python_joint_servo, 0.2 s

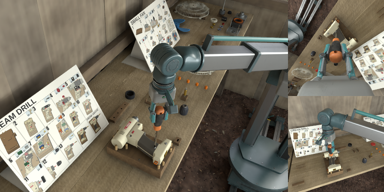R joints 35 104 210 210 0 -104 -81, 749 -493 261, 0 0 -100, 71 -70 0, 31. Torso joints 607. Base. Camera 1345 -275 920, -67 -31 -67, -46 89 5
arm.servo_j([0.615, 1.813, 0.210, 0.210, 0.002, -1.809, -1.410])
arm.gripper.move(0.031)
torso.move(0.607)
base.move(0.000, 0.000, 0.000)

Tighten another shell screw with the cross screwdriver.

arm.servo_j([0.613, 1.812, 0.211, 0.211, 0.001, -1.811, -0.754])
arm.gripper.move(0.022)
